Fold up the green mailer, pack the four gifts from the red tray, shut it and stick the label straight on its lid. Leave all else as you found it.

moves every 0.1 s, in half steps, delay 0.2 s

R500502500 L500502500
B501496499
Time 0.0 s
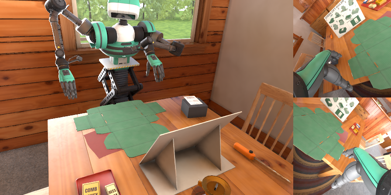C525 R396619508501600500553500415096t515488623i521606624m504606625r487607622l472604602e363507578 L512602540500600500446500584096t515512623i521394624m504394625r487393622l472396602e558574620

B505487495
B511473490
B516460486
B519450483
B521444481
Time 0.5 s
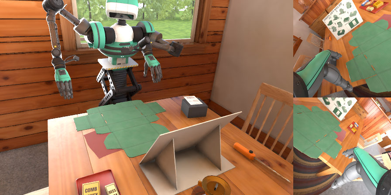C525 R387618502500600500550500414096t515488623i521606624m504606625r487607622l472604602e355507572 L504602531500600500448500586096t515512623i521394624m504394625r487393622l472396602e551574609

B522441479
B521442480
B519447481
B517456484
B513467488
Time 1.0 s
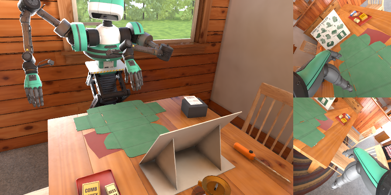C525 R356619481501600500544500410096t515488623i521606624m504606625r487607622l472604602e330507554 L475602501500600501455500589096t515512623i521394624m504394625r487393622l472396602e529574577

B508479493
hold
hold
hold
hold
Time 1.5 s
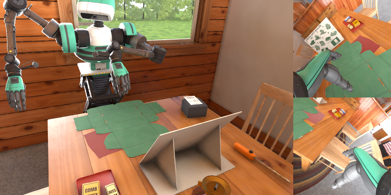C525 R346619475501600500542500409096t515488623i521606624m504606625r487607622l472604602e322507549 L465602492500600501457500590096t515512623i521394624m504394625r487393622l472396602e521574567

hold
hold
Lm500503500
Li498500500m500520498r500513502l500503502
Li496500500m500547483r500540494l502524507
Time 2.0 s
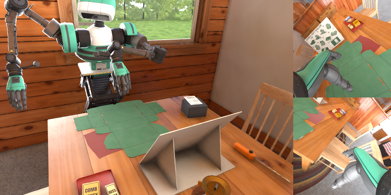C525 R346619475501600500542500409096t515488623i521606624m504606625r487607622l472604602e322507549 L466602492500600501457500590096t515512623i521394624m504394625r487393622l472396602e521574567

Li495500500m502555459r502561468l506556494
Lm502539454r503550450l507560465
Li498500500m502515468r502524457l504537454
Lr501505479l501509465
Lm500500496
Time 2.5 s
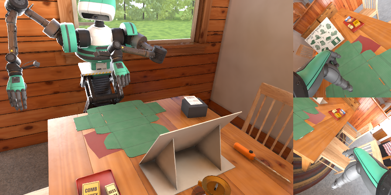C525 R346619475501600500542500409096t515488623i521606624m504606625r487607622l472604602e322507549 L466602493500600500457500590071t515512623i516396624m506456578r490460576l479462575e521574567

Lr500500495l501499495
Rm500497500 Lr500499495
Ri498500500m500480498r500487501l500497502 Lr500500498
Ri496500500m500453483r500460494l502476507 Lr500500498
Ri495500500m502445459r502439468l506444494 Lr500500499
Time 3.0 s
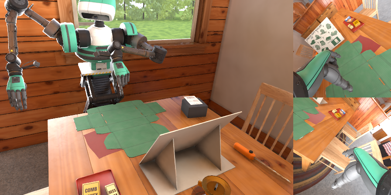C525 R346619475501600500542500409096t515488623i521606624m504600625r487604622l472604603e322507549 L466602493500600500457500590072t515512623i515394624m506456574r490460567l479461560e521574567

Rm503461454r503450451l507440465
Ri498500500m502485468r502477453l504463454
Rl501492467
Rm500500496r500500491l500501486
hold
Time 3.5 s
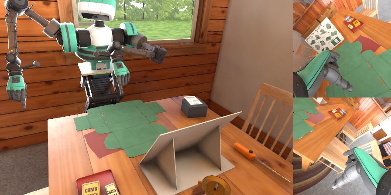C525 R346619475501600500542500409072t515488623i516605624m506544576r490540568l478538565e322507549 L466602493500600500457500590072t515512623i515394624m506456574r490460566l479461560e521574567

R501502498l501500498
R503502493496500500500l501500498
R509502482491500501500
R516500470489498500500l500500499
R520498458487498501500
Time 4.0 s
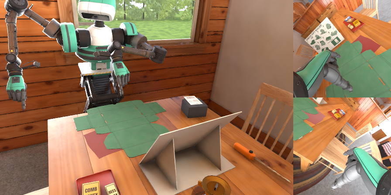C525 R347619473500600497542497409072t515488623i515605624m506544574r490540566l479539560e320509549 L466602493500600500457500590072t515512623i515394624m506456574r490460566l479461560e521574567

R527496450482500502500e469542497
R533494446482500504500e460558500
R540492444483498504500e460568494
R548490445485496505500e464576487
R559488450490494505500e468588482
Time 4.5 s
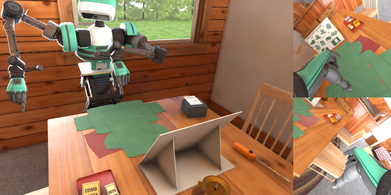C525 R355617460498599484543486411072t515488623i515606624m506544574r490540566l479539560e312521547 L466602493500600500457500590072t515512623i515394624m506456574r490460566l479461560e521574567

R570486456496492505500e478592473
R577484465502486507500e491596462
R583486478505476508500e501596458
R589492490512468509500e512596451
R589498501515458510500
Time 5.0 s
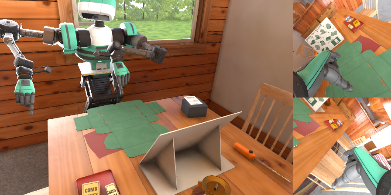C525 R373613449495598482554488417072t515488623i515606624m506544574r490540566l479539560e307546539 L466602493500600500457500590072t515512623i515394624m506456574r490460566l479461560e521574567

R589504512519450511500
R590510521520440510500e550582442
R591510530519434507500e558570443
R591504536516428502500e563562447
R589500542513426499500e568556450
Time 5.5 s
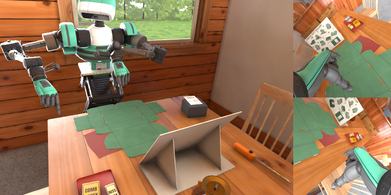C525 R397614454493600496587504450072t515488623i515606624m506544574r490540566l479539560e318569524 L466602493500600500457500590072t515512623i515394624m506456574r490460566l479461560e521574567

R586492545511426493500e570546456
R579486545508430490500e568536461
R569482543504436489500e563528468
R560482539502442488500
R549482533502452488500
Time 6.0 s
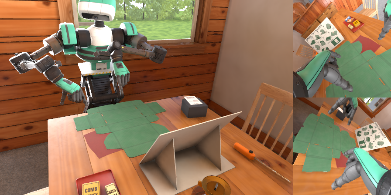C525 R419611466499600502599500513072t515488623i515606624m506544574r490540566l479539560e335580513 L466602493500600500457500590072t515512623i515394624m506456574r490460566l479461560e521574567

R537486527502462488500
R525490518501474492500
R514494509500486494500
hold
R499502502
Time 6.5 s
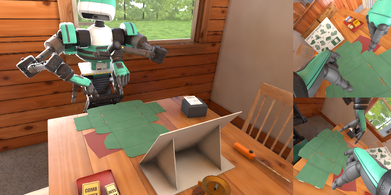C525 R429607472508600504590492542072t515488623i515606624m506544574r490540566l479539560e344583510 L466602493500600500457500590072t515512623i515394624m506456574r490460566l479461560e521574567

R500502500500500500500
R500502500
R503510499t500503501i500497501 L506504502500506500500t500497501i500503501
R512540496t500509502i500492502 L528514506498526499500t500491502i500508502
R521570491t500511501i500489501 L552526509497546501500t500489501i500511501
R528584487t500511500i500487499 L563532513497558503500t500489500i500513499
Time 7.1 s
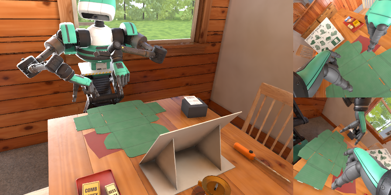C525 R429608472508600504590491543070t515489623i515604624m506544574r490540566l479539560e345584510 L467603493500600500460500592069t515511623i515396624m506456574r490460566l479461560e524574570

R530584483499500502500t500509498i500489494 L565532516497560503500t500491498i500511494
R527582480t500509492i500488486 L562530517495560502500t500491492i500512486
R525582477t500512485i500490484 L562530517495560502500t500488485i500510484
R524582475t501513491i500496499r500500499 L561530519496558500500t501487491i500504499
R524574475t500515496i501489498m500500497r500500497l500500498 L563530519497558501500t500485496i501511498m500500497r500500498l500500498
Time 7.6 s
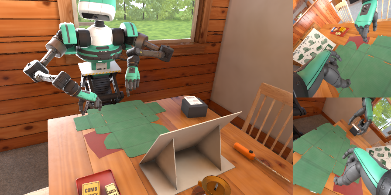C525 R436629468507600504590492543040t516507620i516582615m506544574r490540566l479539560e354591510 L482610496498600498510502599040t516493620i516418615m506456574r490460566l479461560e537576591

R514544484t500501494i500499496m500499500r500501500l501500500 L564530522497560501500t500499494i500501496m501500500r500499500l500500499
R507516494t500503497i501495496m500500499r500501500l501500500 L566530523497560503500t500497497i501505496m500500499r500499499
Rt501511496i502491497m500500498r500501498l500501498 L563530526495560502500t501489496i502509497m500500498r500500498l500499498
Rt500497498i500503498m500500501r500500501l500500501 L562532528496560500500t500503498i500497498m500500501r500500501l500500501
Rm500500502 L565534526498558499500r500500501
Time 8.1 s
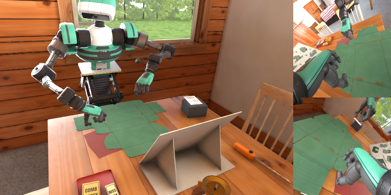C525 R440641464507600504590492543024t516520609i516574610m506543573r490541565l479539559e361593510 L499618502495600497559506580024t516480609i516426610m506456573r490459565l479461559e541576602

Rr500500502l500500501 L561538520497554501500e495506485
Rl500500501 L547550505497542501500
L532566488497528501500
L517582472500514500500
L507582464
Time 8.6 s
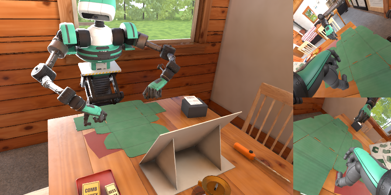C525 R440641464507600504590492543030t516516607i516578607m506544574r490541566l478539560e360593510 L514628506492600496588509547030t516484607i516422607m506456574r490460566l479461559e538580598

Rl500500499 L503552475
L501518492499500497500
L500502500
hold
hold
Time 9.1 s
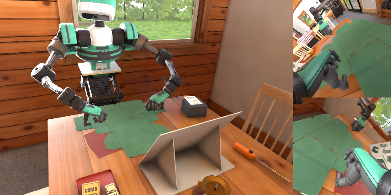C525 R440641464507600504590492543030t516516607i516578607m506544574r490541566l478539559e360593510 L515641501492600497590509543030t516484607i516422607m506456574r490460566l479461559e534584591

hold
hold
R500504500 L502502501
hold
hold
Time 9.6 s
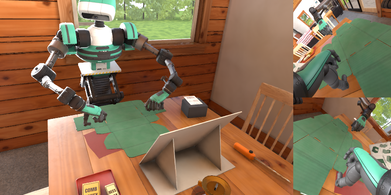C525 R440641464507600504590492543030t516516607i516578607m506544574r490541566l478539559e360593510 L515641501492600497590508543030t516484607i516422607m506456574r490460566l479461559e534584591

R502506501 L500506500
R507528505500498500500 L502528501
R510550508 L504550501500498500500
R508554507 L504552501
R504540501 L502538501
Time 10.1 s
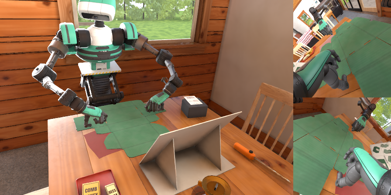C525 R441646465507600504590492543030t516516607i516578607m506544574r490541566l478539559e362595511 L516646501492600497590508544030t516484607i516422607m506456574r490460566l479461559e533586591

R500522500 L500520500
hold
L500508500
hold
R502510501 L498508499
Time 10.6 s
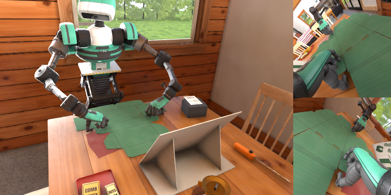C525 R441651465507600503590492543030t516516607i516578607m506544574r490541566l478539559e364596511 L516650501493600496589508544030t516484607i516422607m506456574r490460566l479461559e531588590

R507510503i500501501 L491508495
R516510508t501499500 L484508492e500494494
R522510510 L480508490
R520508510 L482508491t501501500
R512506507497500507500t500499500i499501501 L488504493505500493500
R511504506494498515500 L489502496508502484500
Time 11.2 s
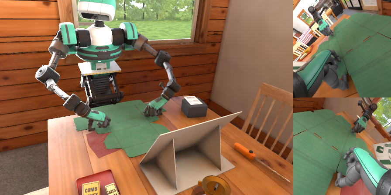C525 R444651466507600503590493543031t516515607i516578608m506544574r490541566l478539559e365596511 L513650499493600496589508544031t516485607i516422607m506456574r490460566l479461559e531587589

R509502505490500520500 L491500497510502480500t500498499
R507500505490500522500t499502499e507480488 L493496497510500480500
R507496505489500524500t499503499i499503502 L493494497510500478500
R507494505490500522500t499504498 L491492497510500478500t499496498i499499501
R509490505492500516500t499504498 L489488496508500484500
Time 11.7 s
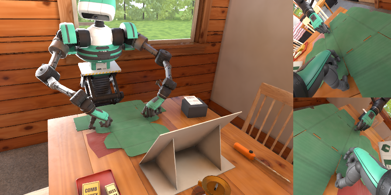C525 R445649466490599495589511543032t517513608i516577607m506544574r490541566l478539559e367593509 L513649499510599505589489544032t517487608i516422607m506456574r490460566l479461559e531584586

R512484507494500511500t499505498i499504502 L487480495505500491500t499496498i500499502
R518472509501500496500t499505497 L482470491499500504500t499496498i500500501
R525462514509498482500i500500499 L474460488491502518500t499495497
R532456518515498471500i500498499 L467456486485502529500i500500499
R541460522517498466500t498506496 L458458482483502534500i500500499
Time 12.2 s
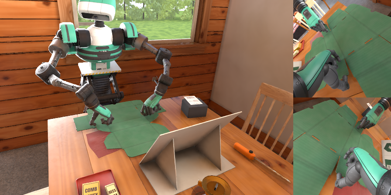C525 R447643467487599494589514543034t517513608i515580609m506544574r490541566l478539559e367591508 L511642498512599506589486544033t517487608i516421608m506456574r490460566l479461559e532581585

R550470525518498464500 L449468477484502537500t498494497
R556484527520498465500t498505497 L446484473486500537500
R555512525520498465500 L450510473484500537500t499499499
R546536519520500465500t499498500 L460532476484500537500e481538499
R533548514518500468500t499495501 L471546485486500533500t500505501e478540501
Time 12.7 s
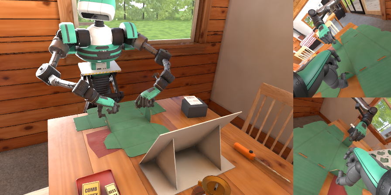C525 R459633474518598508588480543023t515523604i516579608m506544574r490541566l478539559e368595510 L498633492482598491588520543024t515478604i516421607m506456574r490460566l479461559e530586586

R524536509516500470500t500495501 L477540487486500531500t500505501e477538500
R516526508512500473500t500495501 L484526492486500527500t501505501
R512526509511500476500 L484524496487500523500
R511524506510500480500t501496500 L487524495489500519500t501503500
R511524504509500482500 L489526494491500518500
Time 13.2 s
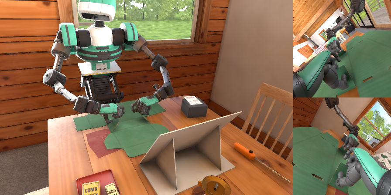C525 R466642477542589521580454539030t515517607i516579608m506544574r490541566l478539559e373602515 L492641489458589480579546539030t515484607i516421607m506456574r490460566l479461559e525595586

R509522503507500486500 L491522495494500515500t501502500
R507514503 L493516497497500507500
R501492503497500509500 L497488501503500493500
R497464501490500522500 L501462503512500479500
R491438501485500529500t501500499 L506438507516500470500t500500499
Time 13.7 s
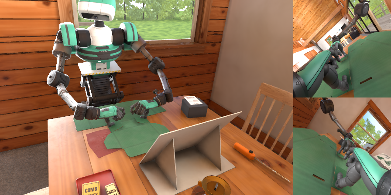C525 R468644478547585523577447537032t515515607i516579608m506544574r490541566l478539559e375604517 L489643488452585477576553537032t516486607i516421607m506456574r490460566l479461559e522598585

R484434509484500532500e461460473 L506434517516500468500t500499499e546440513
R468448512484500532500t500501500 L513446535514500467500t500499500
R448466513487500529500 L522466549514500469500
R426490515488500527500 L533490566514500473500
R413506521489500524500 L537506578513500477500
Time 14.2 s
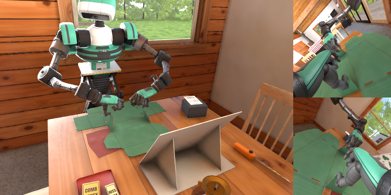C525 R460630479522597511587476542031t516516607i516579608m506544574r490541566l478539559e364596511 L494629495478597489587524543031t516485607i516421607m506456574r490460566l479461559e533585590

R412518536493500519500 L526518591511500483500
R419522551495500513500 L511524596506502489500
R426526566 L495526599504502495500e524478584
R432530575 L485530599
R432532579502498501500 L479530601
